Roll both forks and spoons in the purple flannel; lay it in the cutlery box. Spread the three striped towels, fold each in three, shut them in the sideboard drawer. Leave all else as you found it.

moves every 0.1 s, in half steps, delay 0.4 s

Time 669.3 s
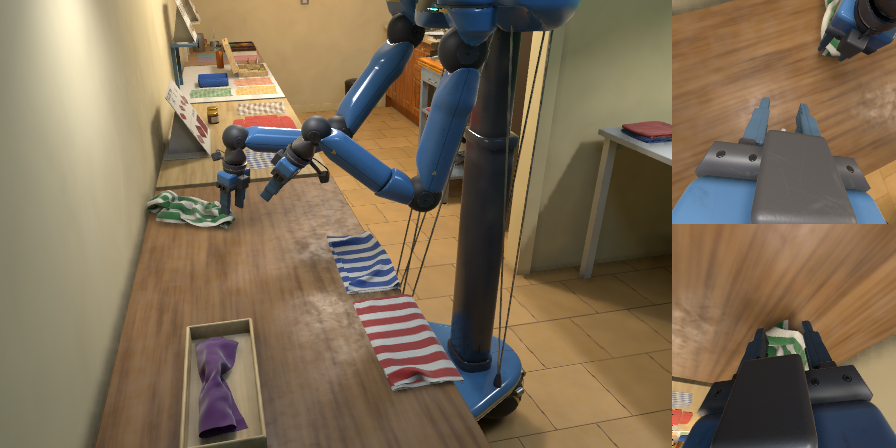C525 R420670639485598510445500417050e500619668 L453642599442579520532500595040e555639587

hold
R502500501
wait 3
B502500500
B509500501
R500500500 B516500501
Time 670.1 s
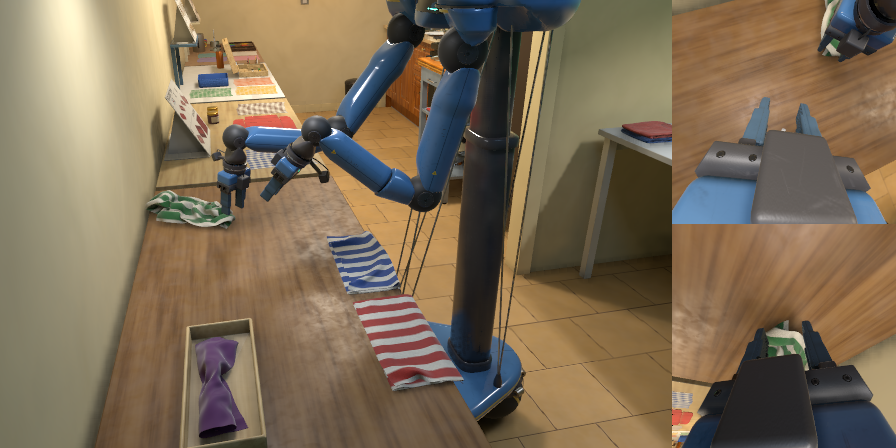C525 R420671639485598510445500417050e501619668 L453642599442579520532500595040e555639587

B520500502
B518500502
B512500501
hold
hold
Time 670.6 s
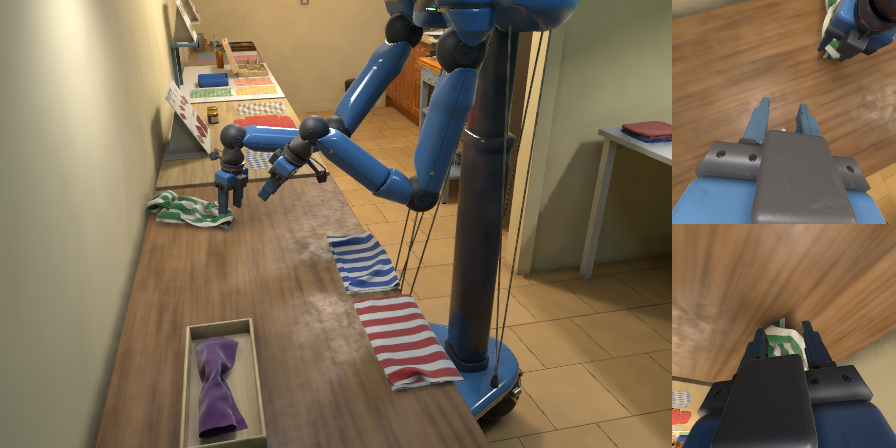C525 R416670638485598510445500417050e495619666 L449642598441579520532500595040e549639586

hold
hold
hold
hold
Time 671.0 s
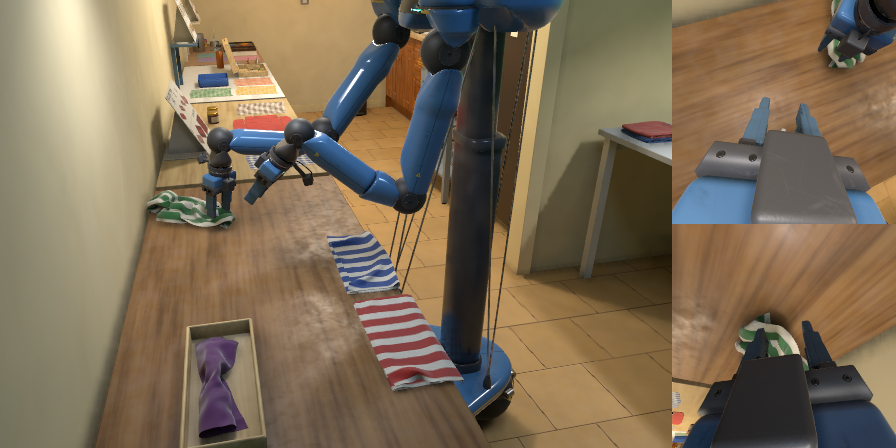C525 R410671636486598510445500416050e491619666 L443643596442579520532500595040e546639585

hold
hold
hold
hold
